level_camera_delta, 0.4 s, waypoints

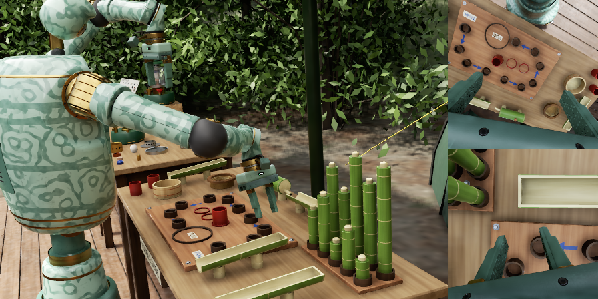R 74 539 1473, 19 95 -24, -82 2 -57, 46. L -214 181 1708, 0 100 0, -55 0 84, 110. Base. Camera 660, -2 23 97, 100 8 0

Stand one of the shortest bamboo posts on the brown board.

R504499417485447485500 L500500500500500500500 B500500500
